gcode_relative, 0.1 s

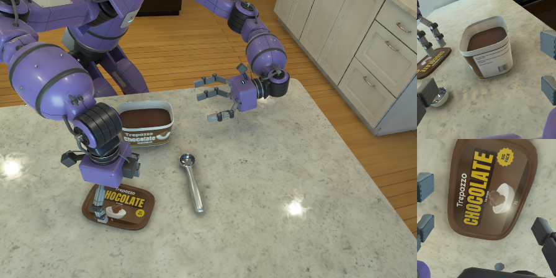R 488 -617 46, 4 1 -100, 28 -96 0, 128. L 529 -257 101, -69 -69 -23, -68 72 -10, 128. Camera 805 -908 741, -22 63 -75, 88 46 13

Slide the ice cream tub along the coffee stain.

T1 G91 G1 X-2.5 Y8.7 Z18.0 A0.0 B0.0 C1.0 S128.0
